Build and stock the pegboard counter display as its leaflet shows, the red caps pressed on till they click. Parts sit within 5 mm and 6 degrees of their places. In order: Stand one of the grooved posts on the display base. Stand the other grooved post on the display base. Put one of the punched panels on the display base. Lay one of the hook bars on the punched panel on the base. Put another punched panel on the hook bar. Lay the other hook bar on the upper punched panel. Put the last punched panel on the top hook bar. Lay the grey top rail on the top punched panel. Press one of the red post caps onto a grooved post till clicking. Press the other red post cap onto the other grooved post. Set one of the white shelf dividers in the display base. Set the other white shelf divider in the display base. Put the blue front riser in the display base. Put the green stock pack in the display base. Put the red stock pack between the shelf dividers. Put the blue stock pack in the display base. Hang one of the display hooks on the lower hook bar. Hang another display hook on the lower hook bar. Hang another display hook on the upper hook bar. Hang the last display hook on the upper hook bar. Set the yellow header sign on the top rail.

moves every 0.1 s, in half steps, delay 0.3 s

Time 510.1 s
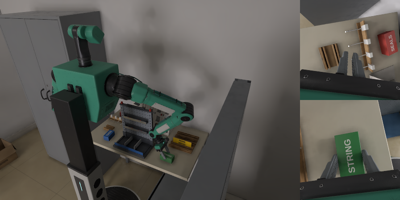C528 R522780534541588476450500414054e547662507 L390753653497592539576477561010e307691594

R499470498
R499482498
hold
hold
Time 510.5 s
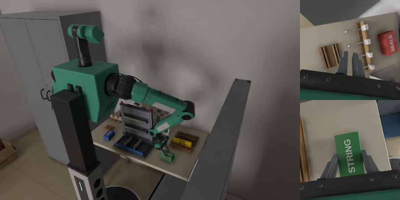C528 R522775534541588476450500414054e549659506 L390753653497592539576477561010e307691594

hold
R491484500500496500500
R482472500502490499500
R462466500502480499500
R441466502503472496500
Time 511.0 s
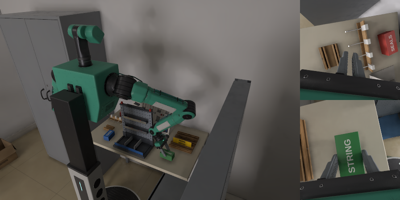C528 R522773534540588476450499414054e550658506 L390753653497592539576477561010e307691594

R423468506503468496500e487514533
R416472509503466496500e479522543
R411476514503466496500e473530551
R408478516501466497500e466534554
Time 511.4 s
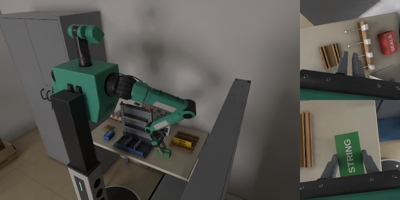C528 R514767534544588483462501407054e550657507 L390753653497592539576477561010e307691594

R407478523502466499500e459534562
R407480527501466497500
R406480534501466497500
R405478539501464497500
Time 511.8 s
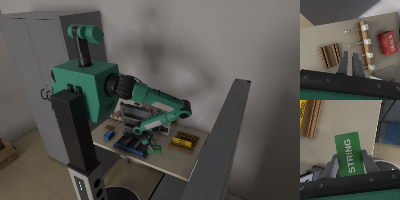C528 R498762537548587495484504401054e544663517 L390753653497592539576477561010e307691594

R410478543499464498500
R413480546499466498500e440514573
R420482545500466500500e442504572
R426482544498466501500
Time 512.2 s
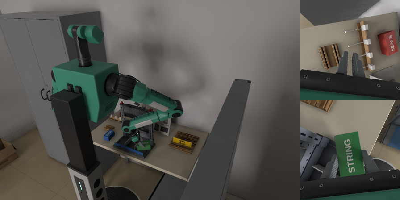C528 R477757544549587509511504401054e532671532 L390753653497592539576477561010e307691594

R431482542497466499500
R434484538497464499500
R439486536498464501500
R444488536498466501500
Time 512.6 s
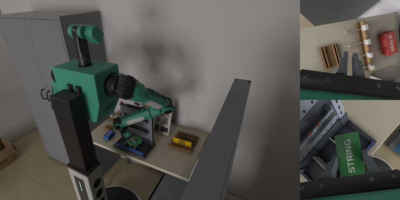C528 R457753556545586522540503408054e519673547 L390753653497592539576477561010e307691594

R446492535498466501500
R448496534498464501500
R453502536498464501500
R457510536498468501500e470478534
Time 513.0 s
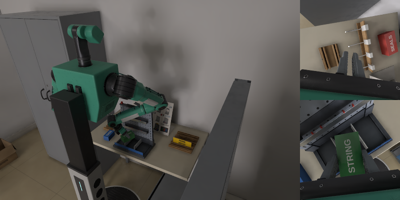C528 R445750563539587531560502420054e509671558 L390753653497592539576477561010e307691594

R468524535498472501500e478490519
R478536533498476501500e497516490
R492536524499486503500e512532470
R502528514501494502500e515532466
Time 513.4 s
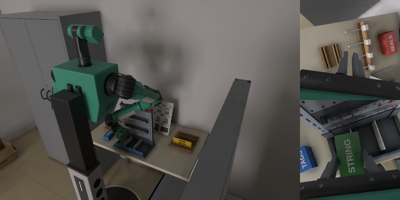C528 R432751573528588539581500441054e501667566 L390753653497592539576477561010e307691594

R504516505e509518478
Re503506492
R499498498500500500500
hold
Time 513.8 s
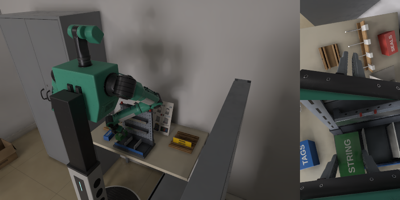C528 R430758579523588541587500451054e502672562 L390753653497592539576477561010e307691594

R502500499
R509506505
R514512511498500501500
R513520514
